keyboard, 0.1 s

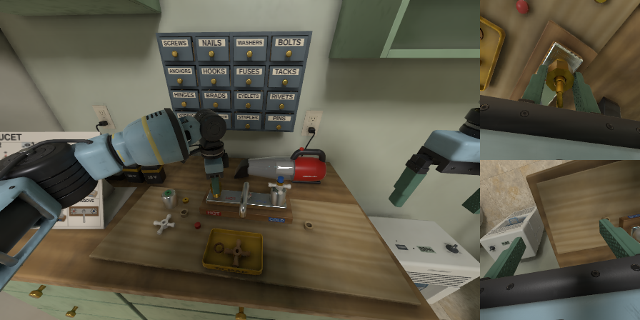R 340 210 196, 0 100 -1, -99 0 12, 110. L -80 354 399, -1 100 0, -21 0 98, 38. Base. Head 7 32. Camera 454, 0 54 84, 100 0 0

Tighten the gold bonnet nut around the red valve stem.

L> e12 x38
